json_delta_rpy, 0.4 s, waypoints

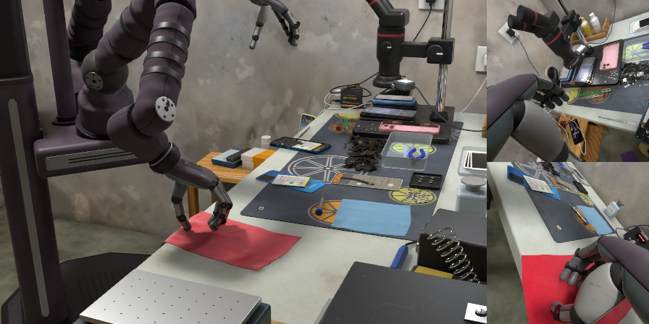R 156 -654 14, 4 -1 -100, 99 -13 4, 34, tips 15 17 140, 21 66 141, 4 66 140, -12 67 136, -27 70 121. L 553 -111 266, 0 0 -100, -100 0 0, 113, tips 15 22 138, 21 -106 141, 4 -106 140, -12 -107 136, -28 -108 120. Camera -153 -1778 564, 32 88 -34, 94 -35 -3

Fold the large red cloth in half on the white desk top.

{"right": {"position": {"x": 1.0, "y": 1.4, "z": 20.6}, "rotation": {"roll": 0.3, "pitch": -0.2, "yaw": 2.1}, "grip": 0.31, "thumb": {"thumb_x": 0.3, "thumb_y": -1.4, "thumb_z": 0.1}, "middle": {"middle_x": 0.0, "middle_y": -0.6, "middle_z": 0.1}, "little": {"little_x": 0.0, "little_y": 0.1, "little_z": 0.0}}, "left": {"position": {"x": -22.1, "y": -21.1, "z": -19.7}, "rotation": {"roll": -1.9, "pitch": -3.2, "yaw": -11.8}, "grip": 0.63, "thumb": {"thumb_x": 0.1, "thumb_y": -21.4, "thumb_z": 1.2}, "index": {"index_x": 0.0, "index_y": 21.2, "index_z": 0.0}, "middle": {"middle_x": 0.0, "middle_y": 21.1, "middle_z": 0.0}, "ring": {"ring_x": 0.0, "ring_y": 21.2, "ring_z": 0.0}, "little": {"little_x": 0.7, "little_y": 18.1, "little_z": 0.6}}}
